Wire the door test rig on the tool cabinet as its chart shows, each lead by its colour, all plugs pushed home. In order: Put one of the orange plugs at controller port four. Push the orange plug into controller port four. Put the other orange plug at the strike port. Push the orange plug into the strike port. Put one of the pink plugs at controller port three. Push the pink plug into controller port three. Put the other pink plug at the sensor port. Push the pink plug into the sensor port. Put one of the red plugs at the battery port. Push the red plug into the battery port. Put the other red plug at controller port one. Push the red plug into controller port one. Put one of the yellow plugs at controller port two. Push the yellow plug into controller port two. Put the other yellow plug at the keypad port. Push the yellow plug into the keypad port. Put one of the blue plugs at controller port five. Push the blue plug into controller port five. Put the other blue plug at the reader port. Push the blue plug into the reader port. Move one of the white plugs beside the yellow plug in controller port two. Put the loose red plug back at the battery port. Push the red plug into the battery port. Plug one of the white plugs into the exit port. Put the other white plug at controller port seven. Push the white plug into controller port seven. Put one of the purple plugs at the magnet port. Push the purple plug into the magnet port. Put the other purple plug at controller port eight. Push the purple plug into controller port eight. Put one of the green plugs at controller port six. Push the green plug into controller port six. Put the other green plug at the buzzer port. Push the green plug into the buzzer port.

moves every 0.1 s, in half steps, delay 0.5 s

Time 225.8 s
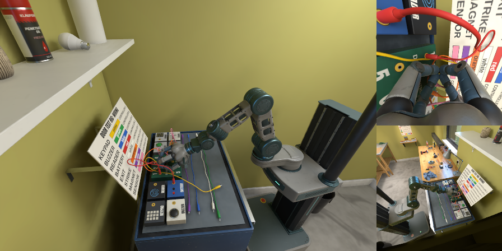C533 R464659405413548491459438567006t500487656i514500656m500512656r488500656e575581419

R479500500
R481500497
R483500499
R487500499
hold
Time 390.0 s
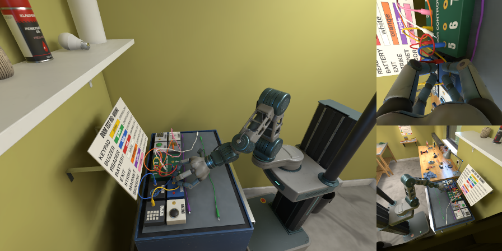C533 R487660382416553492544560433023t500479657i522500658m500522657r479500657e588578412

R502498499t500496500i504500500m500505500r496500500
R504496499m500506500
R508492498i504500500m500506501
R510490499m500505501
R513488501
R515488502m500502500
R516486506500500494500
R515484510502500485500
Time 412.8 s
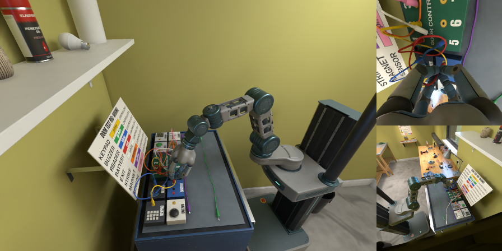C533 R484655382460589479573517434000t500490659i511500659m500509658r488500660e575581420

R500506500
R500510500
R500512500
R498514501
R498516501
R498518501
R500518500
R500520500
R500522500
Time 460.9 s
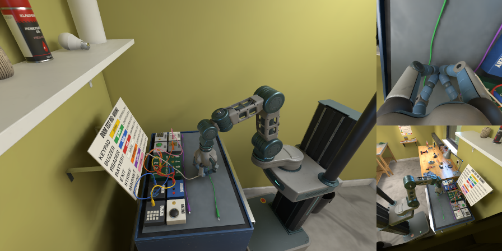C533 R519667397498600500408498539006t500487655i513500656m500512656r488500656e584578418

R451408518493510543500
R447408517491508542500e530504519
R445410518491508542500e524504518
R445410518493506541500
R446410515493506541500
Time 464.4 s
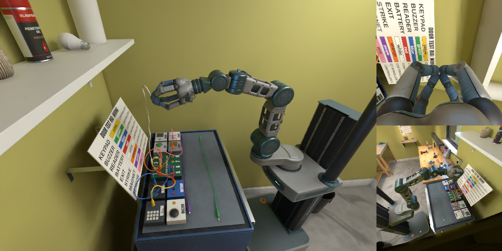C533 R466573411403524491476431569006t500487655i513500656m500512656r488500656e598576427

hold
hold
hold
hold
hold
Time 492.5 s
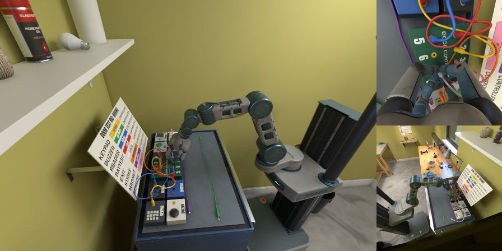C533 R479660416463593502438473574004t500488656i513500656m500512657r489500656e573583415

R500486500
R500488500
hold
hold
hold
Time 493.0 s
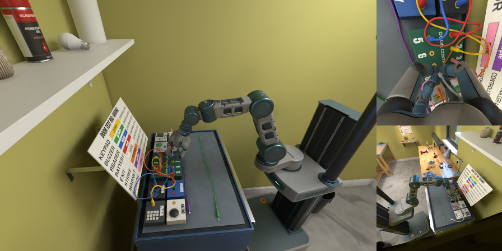C533 R479655416462593502438473574004t500489656i513500656m500512657r490500656e574582415

hold
R500484500501500502500
R500468500499500504500
R497452505500500508500
R492444517501498512500
R481456536501496510500
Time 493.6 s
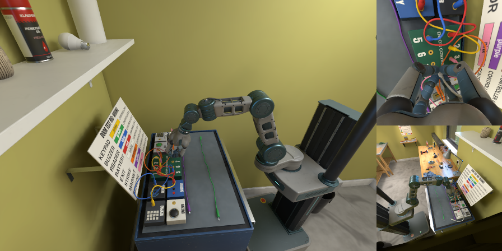C533 R479653416462593502438473574004t500489656i513500656m500512657r490500656e575582415

R470472556500494508500
R461488567500492508500
R457494568500492508500
R452506559499494502500
R448518550499496496500
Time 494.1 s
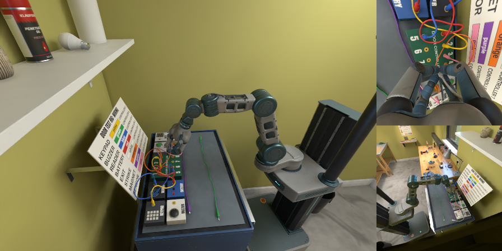C533 R478644417457590502439469573004t500489656i513500656m500512657r490500656e578581415

R444532538500498492500
R449540527501500489500
R465546516501500487500
R479548506500500485500
R490542503500500485500
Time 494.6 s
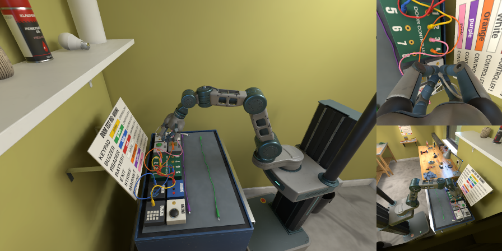C533 R467640432452588499437466569004t500488656i513500656m500512657r490500656e570584425

R494536500501500487500
R496526501
R498516499499500496500
R499506498
hold
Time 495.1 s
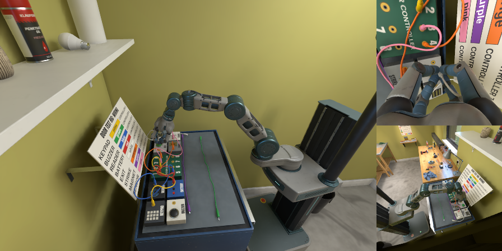C533 R457651439462593499433473569004t500488656i513500656m500512657r490500656e553596432

hold
hold
hold
R502504501
R502506501499502498500
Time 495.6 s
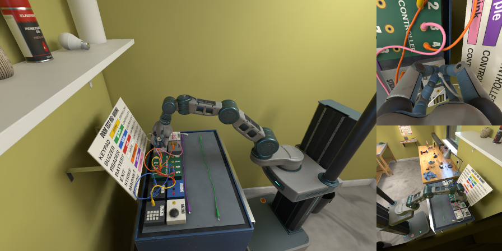C533 R456657439469595499431478569004t500488656i513500656m500512657r490500656e548601433

R502508501
R500508500
R500506500
R500504500
R500504500
R500506500
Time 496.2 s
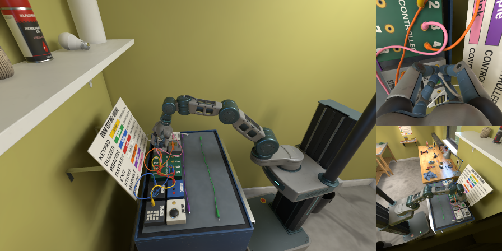C533 R456658439469595499431479569004t500488656i513500656m500512657r490500656e548601433

hold
hold
hold
hold
hold
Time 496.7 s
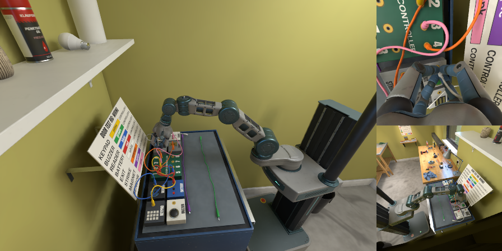C533 R456659439469595499431478570004t500489656i513500656m500512657r490500656e548601433

R502504499
R500506500
R500508500
R498512501
R498514501
R498514501
R500514500
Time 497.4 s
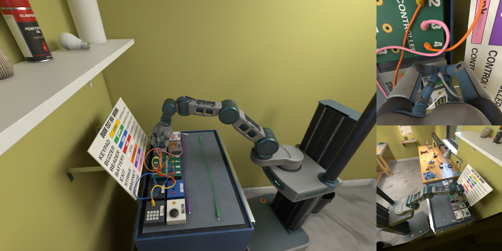C533 R456660439469595499431478570004t500489656i513500656m500511657r490500656e548601433

R498518501
R498520501
R498522501
hold
hold
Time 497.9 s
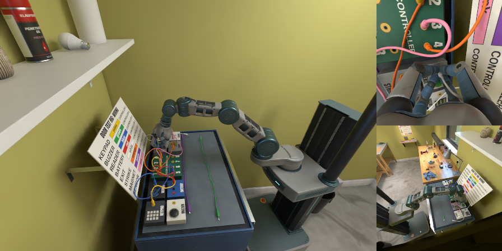C533 R456661439469595499431478570004t500489656i513500656m500512657r490500656e547602433

R500514500
hold
hold
R500508500t500514492i478500487m500477486r521500487
R501502502t500499500i499500500m500499500r499500500
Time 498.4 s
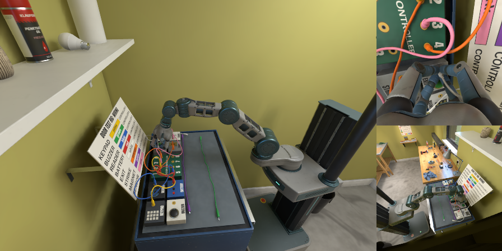C533 R456663439469595499431478569004t500489656i513500656m500512657r490500656e548602433

R501502502t500498500i502500500m500502500r498500500
R501502502500500500500t500496500i504500500m500504500r496500500
R500498500t500490500i510500499m500511499r489500500
R500492500501500502500t500486500i513500499m500514499r486500500
R502484499501500504500t500490501i509500500m500510500r489500501
R506480498500500506500i503500501
R512472499499500513500
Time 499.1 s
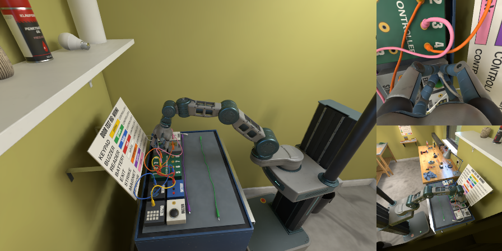C533 R456663439469595499431479569008t500487657i516500657m500514658r488500657e548602433

R521468500500500516500
R531464500500500521500
R535464500501500525500
R540464501501500525500
R539464499500500521500
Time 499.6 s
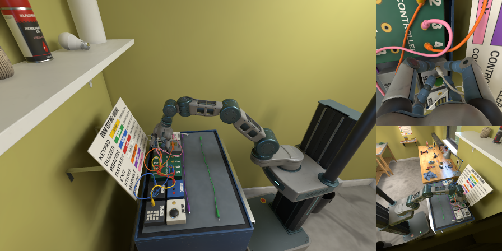C533 R456660439467594499432477569034t500473657i527500657m500526657r475500657e550599432

R531472500500500515500
R521480500501500510500
R512490499
hold
R500500500500500500500
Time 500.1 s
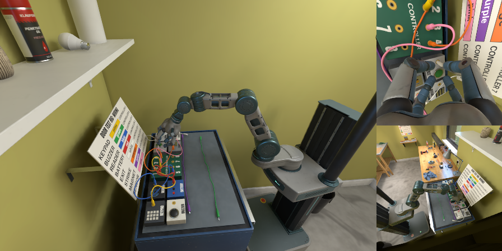C533 R464651439449586499438464569034t500473657i526500658m500526657r474500657e567585429

hold
hold
R511488503498500501500t500505500i495500500m500495500r505500500
R524476506496500499500
R545460512493502498500t500505500i495500500m500495500r505500500
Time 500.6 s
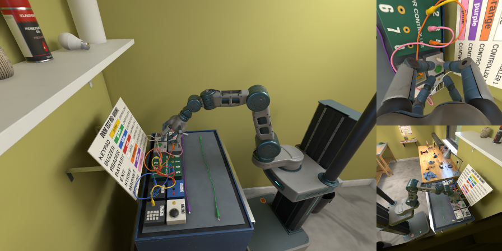C533 R469646439442581499441458569034t500473657i526500658m500526657r474500657e576581427

R560448521493506498500t500502499i496500498m500496498r504500498
R572452534494510493500t500510496i484500493m500485493r515500493
R577464545497514488500t500504498i493500497m500494497r506500497
R577480559500520485500t500509496i486500494m500486494r513500494
R575492566501522483500t500495503i507500504m500507504r493500504e527496492
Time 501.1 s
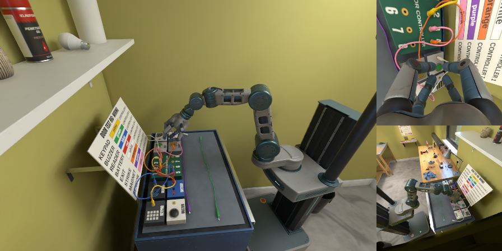C533 R472643440442581498441460570026t500478657i522500658m500523657r478500657e579580427

R566502573500524479500t500501500i498500500m500499500r501500500
R549512580500522477500t500495503i508500504m500507504r492500504
R525526589495520474500
R506538596492520473500
R494546597490518472500
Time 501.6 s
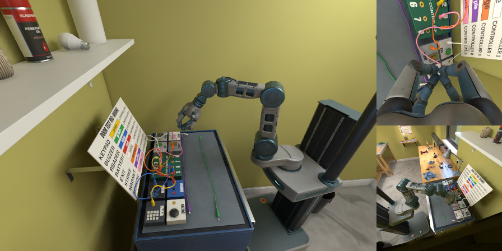C533 R491633452448585503448466578007t500486654i511500653m500512653r489500653e592577427

R491550594490516472500
R491554586486516473500i501500500
R491558573484514473500
R495550547484508482500
R496538522487504489500
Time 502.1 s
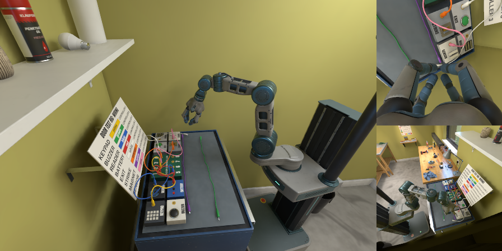C533 R500639474469595507458479588019t500481657i518500657m500519657r481500657e586578435

R498528509490502493500
R498530507490500493500e492532583
R501528504491500496500e498526573
R505522505493500498500e501516539
R503512495e501504512
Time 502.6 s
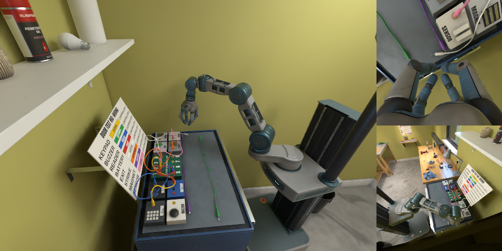C533 R498653492491600497465499594019t500481657i519500657m500519657r481500657e567589459

Re503500503
hold
hold
hold
R499500498
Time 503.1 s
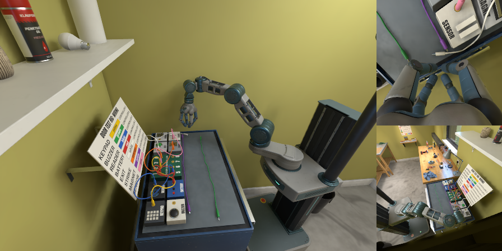C533 R498659493496600491466507594019t500481657i519500657m500519657r481500657e564596475

hold
hold
R495506489502498499500e507482473
R495516481506496498500
R495524468510492497500
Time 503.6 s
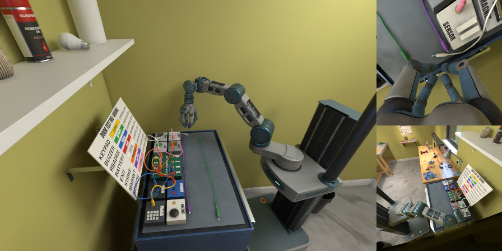C533 R498660493496600491466507594019t500481657i519500657m500519657r481500657e564596475

R494532462513490496500
R493536467513490496500
R495532476510494497500
R499524490
R499516498
R500510500
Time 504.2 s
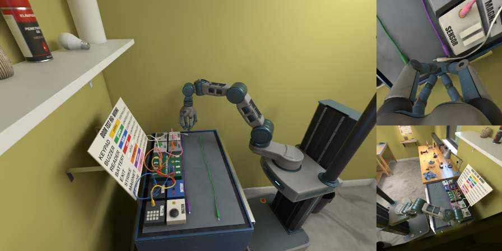C533 R497663489498600493463505593019t500481657i519500657m500519657r481500657e565592468

hold
hold
Rt500501500i499500500m500499500
Rt500505500i496500500m500495500r504500500
hold
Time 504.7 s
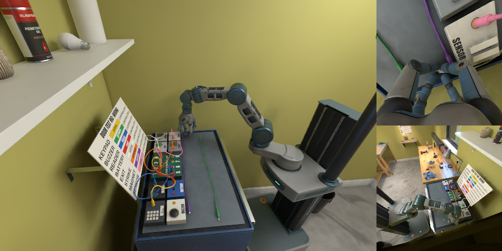C533 R496670485500600499459500591019t500481657i519500657m500519657r481500657e564591462

Rt500505500i495500500m500495500
Rt500505500i501500500m500499500r504500500
Rt500505500i501500500m500500499r504500501
Rt500505500r504500500
Rt500505500r505500500
Rt500500499r506500500
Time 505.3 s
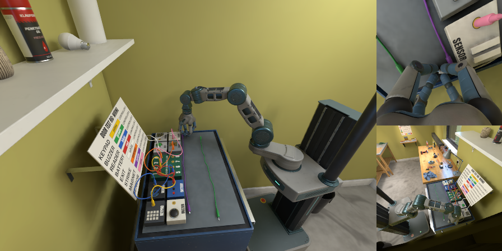C533 R496671485500600500459500591013t500484657i517500657m500516658r483500657e564591462

Rt500499499
Rt500502499i498500499r501500499
Rt500508497i491500496m500492496r507500495
hold
Rt500505498m500493497
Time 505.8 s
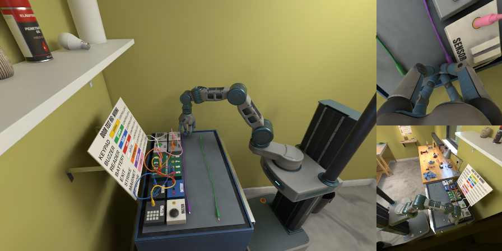C533 R496671484500600500459500591007t500490658i518500658m500516657r488500658e564591462

Rm500495498
Rt500499501i503500502m500503502r503500501
Rt500504498i495500498m500496498r507500497
Ri494500497r507500496
R500500500t500499500i496500500m500502501r502500500
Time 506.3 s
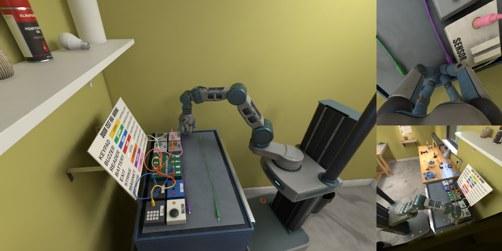C533 R497671485500600500459500591002t500493657i514500656m500514656r491500657e564591462

R504498499
R512498497t500504498i494500497m500494498r508500496
R520498497t500506497
R527498494t500507497i493500496
R531500493t500507497i493500496m500493497r510500494
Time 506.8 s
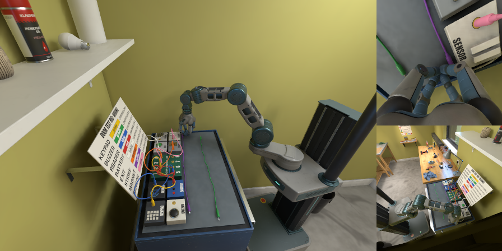C533 R496671485500600500459500591002t500493657i514500657m500514656r492500657e564591462

R520500497t500508496i492500496m500493496r512500493
Rt500509495i490500495m500492495r514500492
R500500500t500510495i489500494m500492495r516500491
Rt500509495i491500495m500493496r515500492
R502500499t500504498i498500499m500500499r507500496
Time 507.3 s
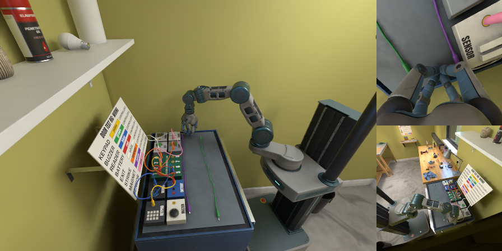C533 R501670484499600500459500591002t500491658i513500657m500512656r490500658e567588462

R514502498t500501498i500500499m500502500r504500497
R527504494t500494499i503500500m500505501r496500498
R526502495500498500500t500489500i506500501m500507502r491500499
R512500497t500490500m500507502r490500499
R502494499r493500500
R500488500
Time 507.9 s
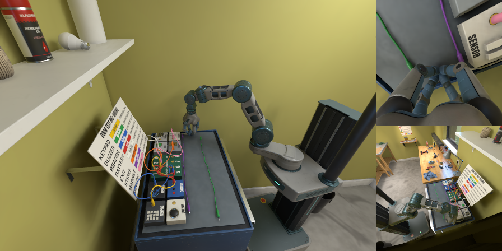C533 R503670483499600500459500591001t500491658i513500656m500511655r490500659e569587461

R499478504
R499472511
R498466521t500501500r501500500
R497464532
R497470532
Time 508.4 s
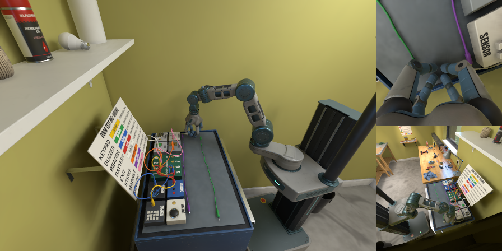C533 R507670483499600500458500591020t500480657i519500658m500519657r480500657e573585461

R499478525
R499488513
hold
hold
R500500500
